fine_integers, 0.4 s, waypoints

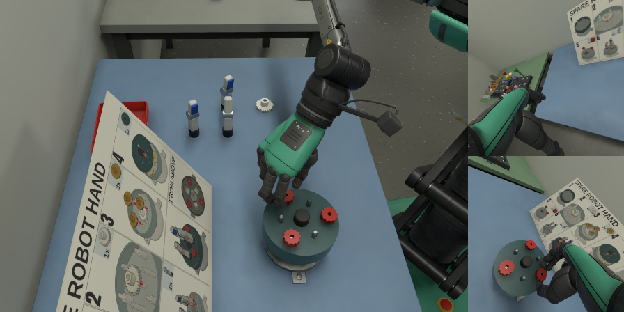R 520 -211 117, -1 1 -100, 100 4 -1, 31, tips 16 24 124, 24 69 126, 6 70 126, -10 40 66, -21 40 59. L 542 178 242, 0 0 -100, -100 0 0, 96, tips 15 12 123, 21 -106 124, 4 -106 125, -12 -107 122, -28 -104 102. Base. Camera 849 8 686, -42 -46 -78, -75 66 2
52023,-21128,11675,-21726,-22506,14,3136,1551,2353,12399,2379,6940,12563,624,7036,12564,-988,4044,6588,-2114,3953,5902,54211,17762,24178,22222,-22205,-9,9600,1513,1201,12309,2107,-10567,12423,402,-10621,12530,-1249,-10690,12154,-2810,-10440,10220,0,0,0

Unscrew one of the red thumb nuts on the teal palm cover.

52240,-21177,11489,-29581,-10499,92,3226,1563,2316,12402,2380,6887,12564,623,7021,12573,-991,4053,6543,-2088,3956,5918,54272,17801,24164,22221,-22202,4,9600,1513,1201,12309,2107,-10567,12423,402,-10621,12529,-1249,-10690,12154,-2810,-10440,10220,-3,0,1
